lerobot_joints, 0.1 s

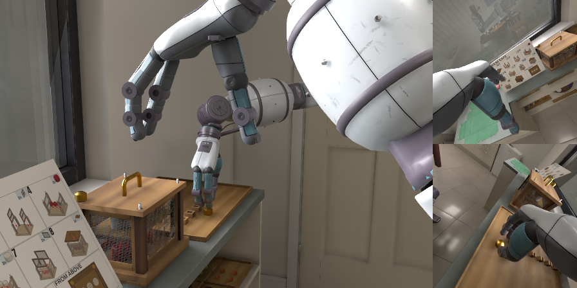R joints 110 55 -90 100 111 -60 -52, 692 -184 55, 0 -3 -100, 2 100 -3, 31, tips 22 32 153, 34 84 155, 9 84 154. L joints 12 79 65 120 90 -103 19, 460 546 410, 0 1 -100, -100 2 0, 119, tips 21 14 152, 30 -130 154, 6 -130 154. Torso joints 427. Base. Camera 230 1171 543, 30 -93 -23, -95 -31 0
{"right_j1.pos": 110.3, "right_j2.pos": 54.7, "right_j3.pos": -90.0, "right_j4.pos": 100.0, "right_j5.pos": 111.4, "right_j6.pos": -60.2, "right_j7.pos": -51.9, "right_grip.pos": 26, "right_thumb_x.pos": 21.6, "right_thumb_y.pos": 32.0, "right_thumb_z.pos": 153.0, "right_index_x.pos": 33.8, "right_index_y.pos": 83.7, "right_index_z.pos": 154.9, "right_middle_x.pos": 9.5, "right_middle_y.pos": 83.9, "right_middle_z.pos": 154.4, "left_j1.pos": 11.5, "left_j2.pos": 78.7, "left_j3.pos": 65.0, "left_j4.pos": 120.5, "left_j5.pos": 90.2, "left_j6.pos": -102.7, "left_j7.pos": 19.5, "left_grip.pos": 100, "left_thumb_x.pos": 21.4, "left_thumb_y.pos": 13.5, "left_thumb_z.pos": 151.9, "left_index_x.pos": 29.9, "left_index_y.pos": -129.6, "left_index_z.pos": 153.6, "left_middle_x.pos": 5.8, "left_middle_y.pos": -130.1, "left_middle_z.pos": 154.5, "t1.pos": 427.4, "forward.pos": 0.0, "left.pos": 0.0, "turn_left.pos": 0.0}

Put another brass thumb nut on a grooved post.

{"right_j1.pos": 109.7, "right_j2.pos": 54.6, "right_j3.pos": -90.1, "right_j4.pos": 99.8, "right_j5.pos": 111.2, "right_j6.pos": -59.9, "right_j7.pos": -52.1, "right_grip.pos": 27, "right_thumb_x.pos": 21.8, "right_thumb_y.pos": 31.9, "right_thumb_z.pos": 153.0, "right_index_x.pos": 33.8, "right_index_y.pos": 83.8, "right_index_z.pos": 154.9, "right_middle_x.pos": 9.4, "right_middle_y.pos": 84.0, "right_middle_z.pos": 154.4, "left_j1.pos": 11.5, "left_j2.pos": 78.7, "left_j3.pos": 65.0, "left_j4.pos": 120.5, "left_j5.pos": 90.2, "left_j6.pos": -102.7, "left_j7.pos": 19.5, "left_grip.pos": 100, "left_thumb_x.pos": 21.4, "left_thumb_y.pos": 13.5, "left_thumb_z.pos": 151.9, "left_index_x.pos": 29.9, "left_index_y.pos": -129.6, "left_index_z.pos": 153.6, "left_middle_x.pos": 5.8, "left_middle_y.pos": -130.1, "left_middle_z.pos": 154.5, "t1.pos": 427.4, "forward.pos": 0.0, "left.pos": 0.1, "turn_left.pos": 0.0}
